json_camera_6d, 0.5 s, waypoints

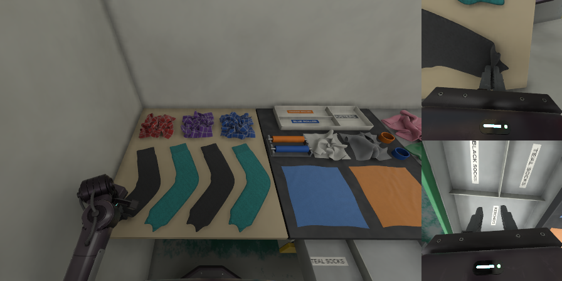R 504 432 424, 17 63 76, -18 -74 65, 36. L -334 261 638, -13 62 77, -27 72 -63, 4. Base. Head 0 49. Camera 1467, 0 -66 -75
{"right": {"position": [0.504, 0.432, 0.424], "rotation": [-0.969, 0.246, 0.016, -0.177, -0.738, 0.651], "gripper": 0.036}, "left": {"position": [-0.334, 0.261, 0.638], "rotation": [0.953, 0.294, -0.075, -0.274, 0.724, -0.633], "gripper": 0.004}, "base": [0.000, 0.000, 0.000], "head": [0.001, 0.849]}

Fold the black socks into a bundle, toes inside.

{"right": {"position": [0.504, 0.432, 0.424], "rotation": [-0.969, 0.246, 0.016, -0.177, -0.738, 0.652], "gripper": 0.036}, "left": {"position": [-0.319, 0.174, 0.620], "rotation": [0.960, 0.272, -0.058, -0.267, 0.845, -0.463], "gripper": 0.004}, "base": [0.000, 0.000, 0.000], "head": [0.001, 0.849]}
